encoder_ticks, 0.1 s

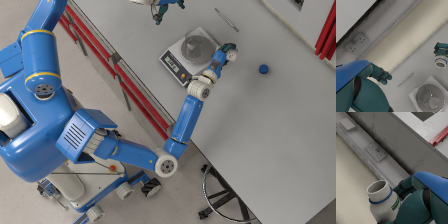R joints 30 41 -9 99 24 -28 15, 743 -254 225, 82 10 -57, 53 23 81, 46, tips 16 18 124, 21 79 125, 4 80 125. L joints 128 35 -86 71 97 -82 62, 602 -58 427, 0 0 -100, -100 0 0, 96, tips 15 12 123, 21 -106 124, 4 -106 125. Torso joints 629. Camera -1 -936 1866, 21 36 -91, 78 -62 -6
2392,2511,1940,3178,2321,1725,2214,46,16,18,124,21,79,125,4,80,125,3505,2452,1065,2850,3151,1110,2758,96,15,12,123,21,-106,124,4,-106,125,629

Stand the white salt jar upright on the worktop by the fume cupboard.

2357,2536,2003,3179,2362,1678,2261,32,17,38,120,20,64,123,4,72,123,3505,2452,1065,2851,3151,1110,2758,96,15,12,123,21,-106,124,4,-106,125,629
